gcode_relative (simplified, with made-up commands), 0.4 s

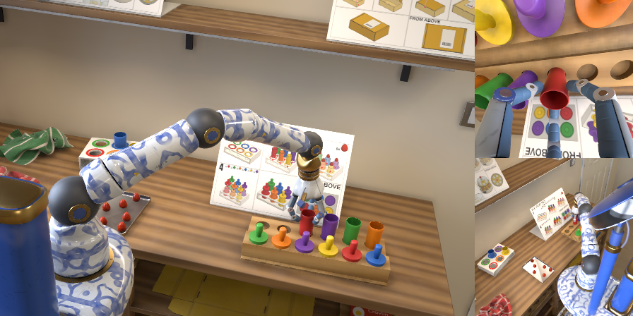R 489 -508 86, 12 -12 -99, 59 80 -3, 43, tips 0 -28 147, 27 16 146, -26 15 146. Base. Camera -799 -525 957, 86 17 -48, 23 -97 8

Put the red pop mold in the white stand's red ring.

G91 G1 X0.0 Y0.0 Z0.0 A0.0 B0.0 C0.0 S25.7
M100 (thumb) 0.0 5.9 -2.5
M100 (index) -7.0 -4.5 -3.0
M100 (middle) 6.7 -5.0 -3.1
